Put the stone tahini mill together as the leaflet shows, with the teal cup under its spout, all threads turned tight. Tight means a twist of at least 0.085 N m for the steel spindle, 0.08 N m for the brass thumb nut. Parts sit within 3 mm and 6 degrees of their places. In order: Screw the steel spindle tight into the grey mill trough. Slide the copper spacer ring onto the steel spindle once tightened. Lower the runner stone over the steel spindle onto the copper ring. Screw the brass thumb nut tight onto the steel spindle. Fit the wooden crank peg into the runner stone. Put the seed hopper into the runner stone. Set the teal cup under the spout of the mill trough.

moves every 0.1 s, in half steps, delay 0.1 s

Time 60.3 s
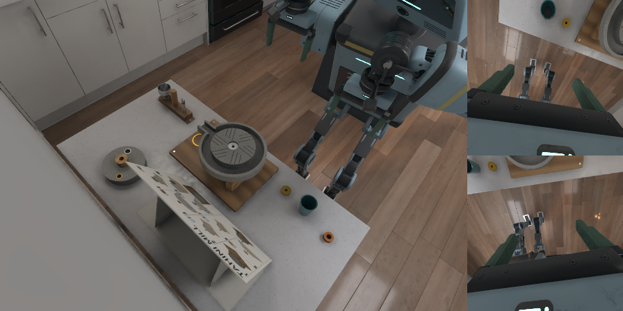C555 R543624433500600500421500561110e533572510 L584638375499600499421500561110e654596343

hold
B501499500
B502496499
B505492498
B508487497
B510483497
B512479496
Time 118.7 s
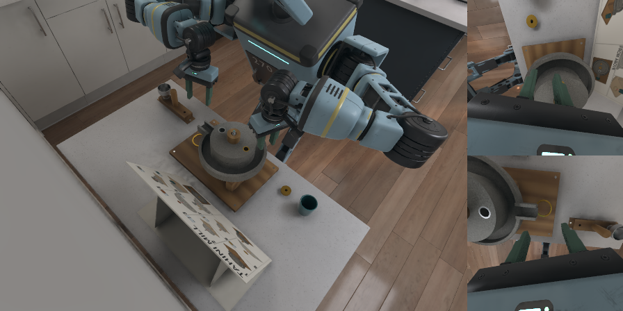C555 R472667425496599486404500529059e423622495 L524659376499600500414499449030e590608342

R435538580492424501500 L415478542500468500500e404470524
R440538577494426499500 L438492532500476502500
R442534575494428499500 L458496519500486502500
R446534574492432499500 L474500510500492502500
R449532570492434497500 L489502506500496500500
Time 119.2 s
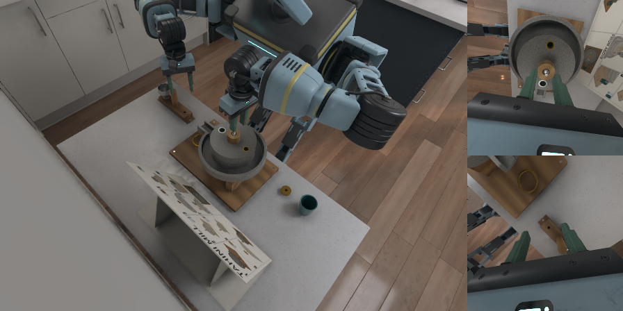C555 R455677447509598480408500461059e424632533 L506654385499600500427499431030e573603347

R453528561494442497500
R466520545496458499500 L500500498
R481512527498474500500
hold
R498502502
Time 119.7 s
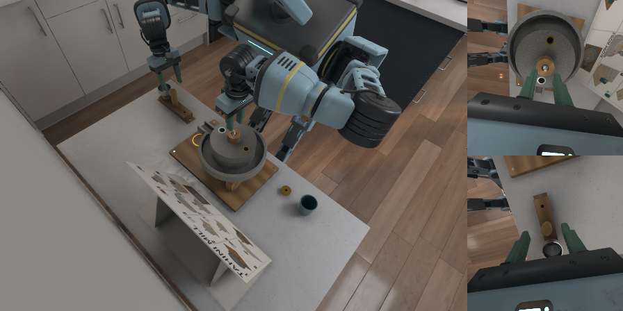C555 R446683459519596481430499429059e430633546 L505655386499600500428499430030e572603347

hold
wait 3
R500500498
hold
R500500498
hold
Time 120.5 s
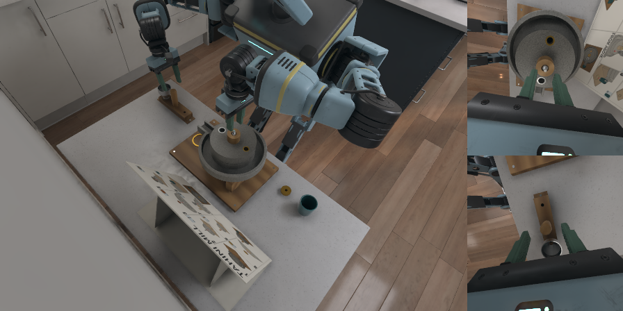C555 R446683459518596481430500429059e429633546 L505655386499600500428499430030e572603347

hold
R500520502500500500486 L517508493500504500530
R500540502 L538516482500508500500
R502548500e500504500 L560524470500512500500
R500548500 L576530462500516500500
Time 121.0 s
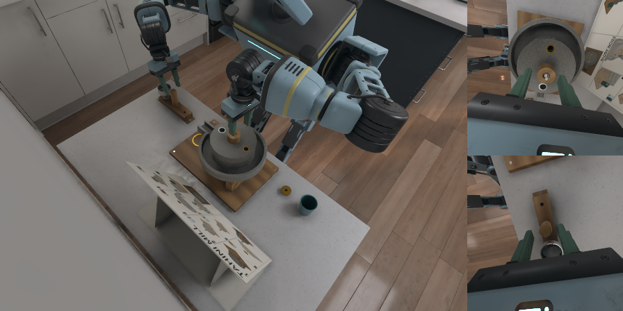C555 R446689459519596481430500429045e430634546 L511657383499600500425499433057e576605345

R500542500 L587540456500520500500
R500534500 L591548455500522500500e608540484
R500520500 L591558457500522500500e607540494
L584566460500522500500
L575576464500524498500
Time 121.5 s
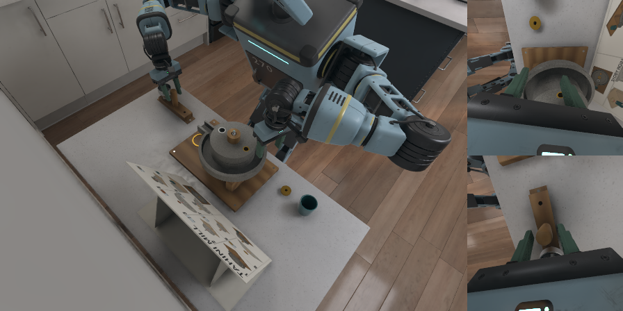C555 R446697459518596481430500429045e429636546 L534670371498600500414498449060e603615341

L566586469500524498500
L555594473500522500500
L547598478500520500500
L538592482500518500500
L529578487500516500500e525520508
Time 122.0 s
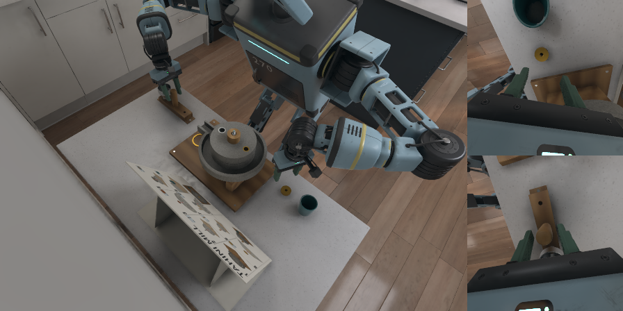C555 R446697459518597481430499429045e430636546 L550697363499600500405499469060e625630344

L518558491500512500500e513510504
L511536494498508500500e506512503
L507518497
hold
hold
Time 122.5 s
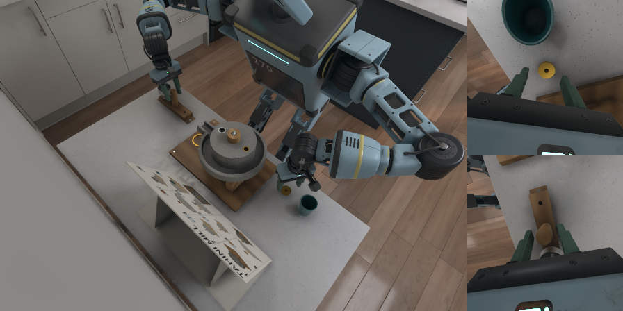C555 R446697459518597481430500429045e429636546 L553706362499600500403499476060e627633345

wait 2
L498520500500500500495
L496540499
L496544499
L498536500
L500520500
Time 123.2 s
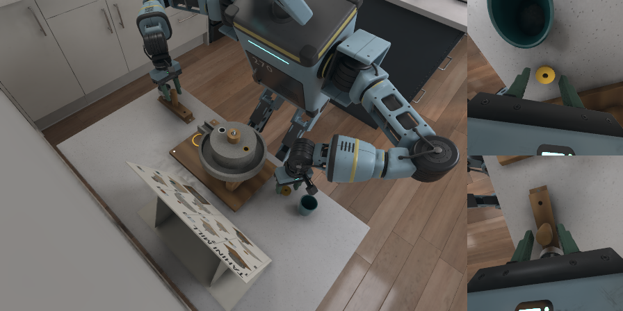C555 R446697459518597481430500429045e429636546 L553713362499600500403499476055e625636344

hold
L500500500
hold
R500500500500500500474 L500500500500500500475
hold
hold
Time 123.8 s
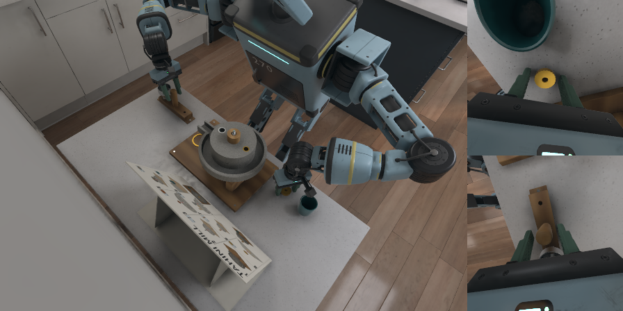C555 R446697459518597481430500429037e429636546 L553715362499600500403499476038e624636344

hold
hold
hold
R500496500500500500493 L500496500
R500476500500500500504 L500476502
R500454500 L498450502500498500500
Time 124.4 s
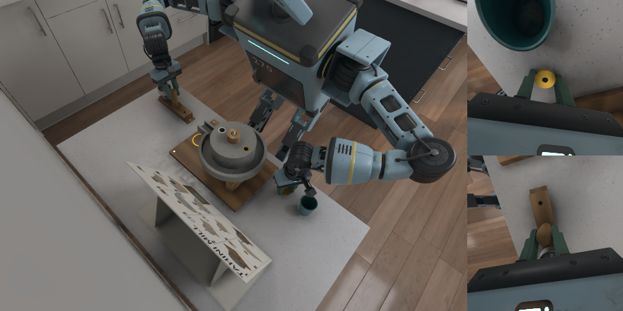C555 R446695459518597481430500429025e430635546 L553713362499600500403499476035e625636344

R503434496 L489422504500496500500e498470500
R510420490 L478400510500492500500e485462495
R521408475 L460390517500486500500e468460488
R531398461 L449390524502480500500e448454485
R539394452502498500500 L440392528502476500500e432448484
